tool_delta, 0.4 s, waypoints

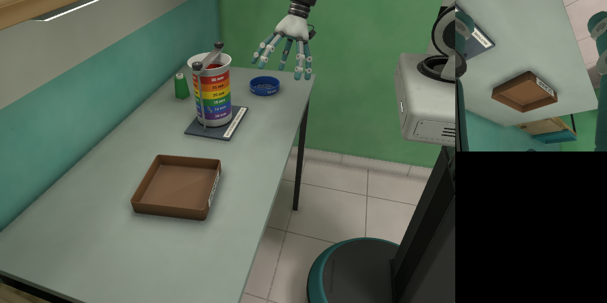R 135 412 927, -32 91 -28, -17 -34 -92, 158, tips 0 -90 147, 85 -28 147, 53 73 147, -53 73 147, -85 -28 147. Camera 671, -4 61 79, 100 6 0

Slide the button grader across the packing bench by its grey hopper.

R472565517483487495500
